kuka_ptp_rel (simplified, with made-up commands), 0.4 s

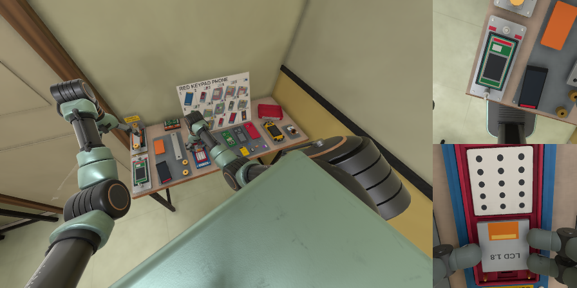R joints 24 -2 72 -1 -95 -74, 552 -218 23, 1 2 -100, 26 97 2, 36, tips 0 -27 129, 12 25 131, -12 25 131. L joints 52 -18 63 -12 -116 99, 626 89 245, 0 0 -100, 0 -100 0, 126, tips 0 75 145, 12 -74 147, -12 -74 147. Torso joints 823. Base. Head -35 55. Camera 114 -41 735, 46 -32 -82, -57 -82 0

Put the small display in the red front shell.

R: GRIP(39.4)
R: SET_thumb({thumb_x 0.0, thumb_y -4.0, thumb_z 0.0})
R: SET_index({index_x 0.0, index_y 4.0, index_z 0.1})
R: SET_middle({middle_x 0.0, middle_y 4.0, middle_z 0.1})
